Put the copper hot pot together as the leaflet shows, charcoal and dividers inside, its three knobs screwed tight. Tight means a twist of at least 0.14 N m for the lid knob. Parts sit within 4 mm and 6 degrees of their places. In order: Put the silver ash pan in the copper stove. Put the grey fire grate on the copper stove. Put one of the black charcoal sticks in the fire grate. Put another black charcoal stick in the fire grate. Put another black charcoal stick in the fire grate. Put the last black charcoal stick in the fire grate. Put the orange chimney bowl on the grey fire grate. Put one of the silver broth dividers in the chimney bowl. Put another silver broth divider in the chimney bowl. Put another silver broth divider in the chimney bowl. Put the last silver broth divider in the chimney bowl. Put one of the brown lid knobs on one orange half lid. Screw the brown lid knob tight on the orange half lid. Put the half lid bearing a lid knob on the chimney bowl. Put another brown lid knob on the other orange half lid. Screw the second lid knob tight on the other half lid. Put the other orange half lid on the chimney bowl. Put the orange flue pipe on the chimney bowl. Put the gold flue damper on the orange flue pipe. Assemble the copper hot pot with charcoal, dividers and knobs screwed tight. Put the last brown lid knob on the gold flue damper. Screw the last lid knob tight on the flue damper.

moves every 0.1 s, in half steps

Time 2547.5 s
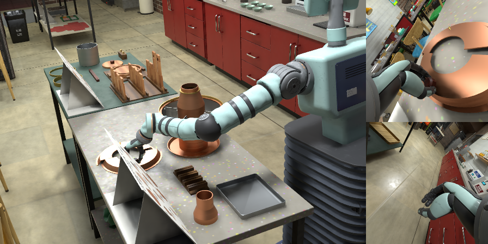C526 R656712779500600500475500597014t512526604i518553606m504553605e723644722 L435725630500600500597499475019t513475604i517443605m503445605e508664573

L501500497502568499500
L501498497501546502500
L501498497501518502500
hold
hold
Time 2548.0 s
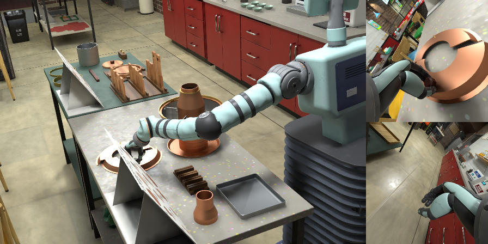C526 R656712779500600500475500597014t512526604i518553606m504553605e723644722 L435725630500600500586500450019t513475604i517443605m504445605e508662571

R502472499 L501468497e493478497
R502446499 L501438497t501483494i500513496m500505498e492454488
R501428497 L502416499t501485495i500512497
R503420498 L502404499t502483494i500514496
R504416499 L503402501
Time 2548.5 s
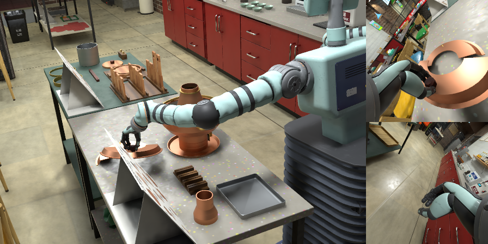C526 R655697779501600500475500597014t512526604i518553606m504553605e725635721 L434709630500600500587500450018t512475604i518443605m503445604e506649567

R502414499 L503402501
R502418499 L502404499
R502424499 L503410501
R502440499 L511418512
R504458499 L518426524500502500500
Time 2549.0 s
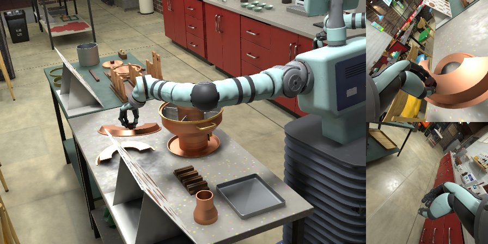C526 R655675779500600500475500597014t512526604i518553606m504553605e726625719 L436683632500600500587500450018t512475604i518443605m503445604e506633566

R503478501 L526430538500504500500
L532430548500506500500
L537430552
L537430552502504499500
R503498498 L536430550502506499500
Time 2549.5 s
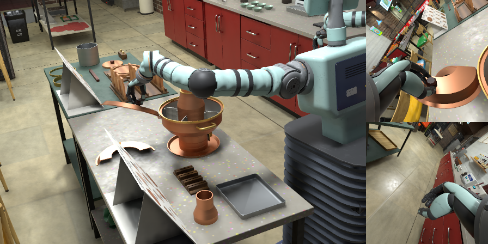C526 R655674779500600500475500597014t512526604i518553606m504553605e726625719 L444665646500600500584500446018t512475604i518443605m503445604e505624571

L535432549
L534436544502504499500
L532440541500506500500
L533446538
L536452539502504499500
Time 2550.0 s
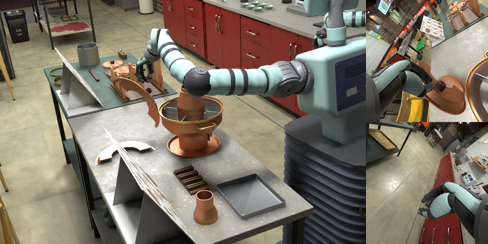C526 R655674779500600500475500597014t512526604i518553606m504553605e726624719 L452651657500600499582500443003t513465601i517452603m503448603e502626579

L541464540502506499500t501490497i500506499m500504500
L544474540500506500500i500504499m500503500
L539484534500504500500t499511505i500495503m500499502
L523494516t500505503i500498501m500498501
Lt500511504i500496502m500497502
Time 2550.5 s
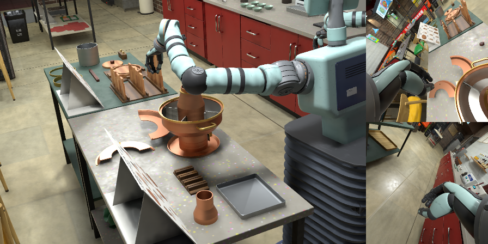C526 R656674780500600500475500597014t512526604i518553606m504553605e726625719 L462645667500600499580500440004t513467603i518451604m503450604e500627586

Lt500506502
hold
hold
hold
hold
R502494499 L503494498
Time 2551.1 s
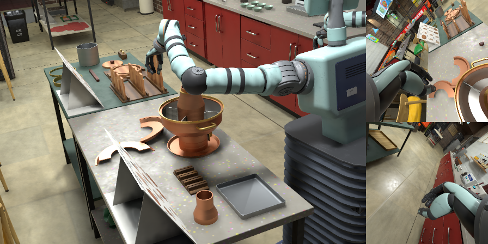C526 R656674779500600500475500597014t512526604i518553606m504553605e726625719 L462645667500600500580499440011t513472605i518449605m503449605e500627586

R502484496e498496501 L503484498e501486502
R502468496e500486500 L502468496501500502500e504468499
R502456496501500502500e500480500 L503454493e503462501
R502448496e500474500 L503448493e503458505
R503448498e496470501 L503448498e502454506
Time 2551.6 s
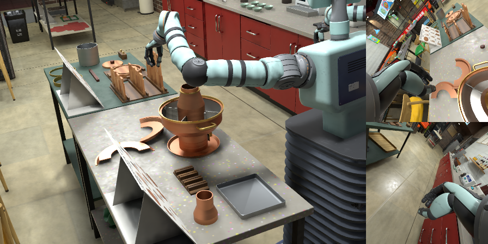C526 R656665779500600500475500597014t512526604i518553606m504553605e726619718 L462636666500600500580500440011t513472605i518449605m503449605e501618585

R502452499e496470501 L502452499e502456506
R500456500e496470501 L500456500e502460506
R500456500e496470501 L500456500e503460505
R502462499e496474501 L500464500e502466503
R502462499e496472501 L502462499e502466503
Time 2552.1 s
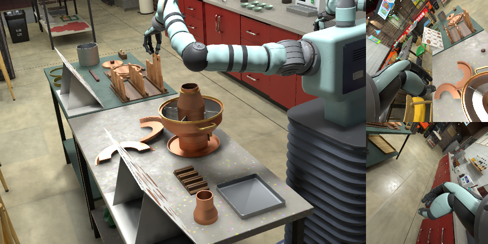C526 R656653779500600500475500597014t512526604i518553606m504553605e726610717 L462624666500600500580500440011t513472605i518449605m503449605e502607586

R502456499e496466501 L502454499e503458505
R501462497e496472501 L501462497e502464503
R501462497e496472501 L502464499e502466503
R500462500e496468501 L500462500e502458506
R500470500e494472502 L500470500e502462503
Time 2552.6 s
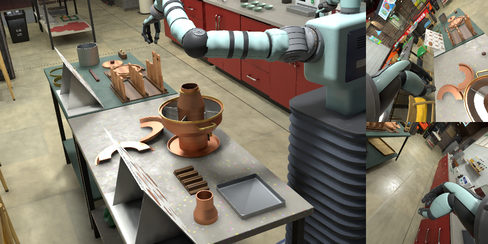C526 R656643779500600500475500597014t512526604i518553606m504553605e725601717 L462614666500600500580500440011t513472605i518449605m503449605e503595586

R502482499e496482501 L502482499e501476502
R502494499499500498500 L502492499500500500500e499490506
hold
hold
L501494497500500500500
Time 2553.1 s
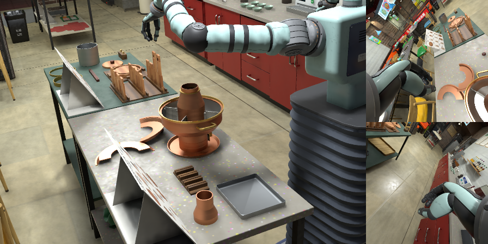C526 R656641779500600499475501597014t512526604i518553606m504553605e725599717 L462612667500600499580500440011t513472605i518449605m503449605e503592586

hold
B501499501
B503497504
B506494508
B509489513
